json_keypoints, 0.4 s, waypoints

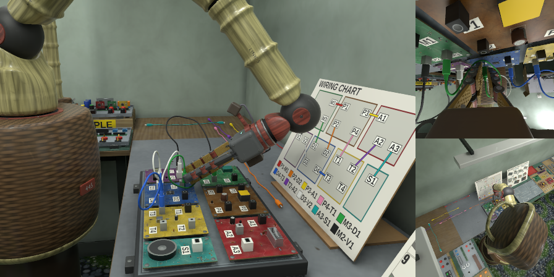R 484 3 875, -83 -8 -56, 8 -100 2, 10. Base. Camera 711 -701 1160, -25 93 -26, 96 26 1
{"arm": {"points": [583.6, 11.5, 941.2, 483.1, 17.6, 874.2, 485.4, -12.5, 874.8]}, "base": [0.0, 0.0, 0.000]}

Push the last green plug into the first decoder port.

{"arm": {"points": [574.1, 10.1, 940.9, 473.7, 11.3, 874.4, 475.3, -9.3, 874.8]}}
